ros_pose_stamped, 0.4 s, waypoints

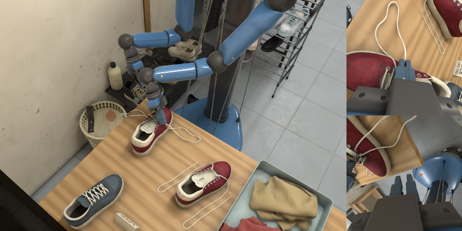R 382 -243 910, 17 50 -85, -39 -76 -53, 13. L 510 -35 898, 26 55 -79, 87 23 44, 2. Base. Camera 1162 424 2039, -50 -31 -81, -55 84 2
right_pose: {position: {x: 0.3824, y: -0.2426, z: 0.9104}, orientation: {x: -0.937, y: 0.214, z: -0.027, w: 0.275}}
right_gripper: {position: 0.0126}
left_pose: {position: {x: 0.5101, y: -0.0349, z: 0.8979}, orientation: {x: -0.535, y: -0.782, z: -0.317, w: 0.049}}
left_gripper: {position: 0.0022}
base: {forward: 0.0000, left: 0.0000, turn_left: 0.000}

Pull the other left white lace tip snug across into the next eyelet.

right_pose: {position: {x: 0.3816, y: -0.2428, z: 0.9105}, orientation: {x: -0.937, y: 0.214, z: -0.027, w: 0.275}}
left_pose: {position: {x: 0.5062, y: -0.0326, z: 0.9019}, orientation: {x: -0.535, y: -0.781, z: -0.317, w: 0.049}}
left_gripper: {position: 0.0122}
base: {forward: 0.0000, left: 0.0001, turn_left: 0.000}
